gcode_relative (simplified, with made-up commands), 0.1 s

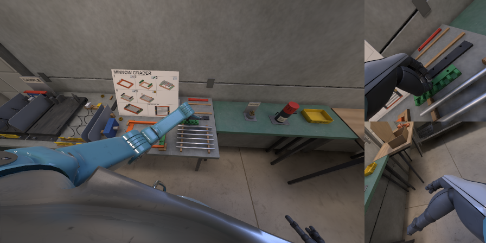R 212 -399 922, 84 22 -49, 0 -91 -42, 96, tips 15 -12 123, 21 106 124, 4 106 125. L 589 152 891, 3 1 -100, -96 -28 -3, 4, tips 15 -38 122, 24 -57 124, 7 -58 124. Base. Head 18 52. Camera 98 24 1510, 58 19 -79, 32 -95 0

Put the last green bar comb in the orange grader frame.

T2 G91 G1 X0.0 Y0.0 Z0.0 A0.0 B0.0 C0.0 S5.3
T2 M100 (thumb) 0.0 4.2 1.0
T2 M100 (index) -0.5 -1.9 0.6
T2 M100 (middle) 0.0 -1.0 0.7
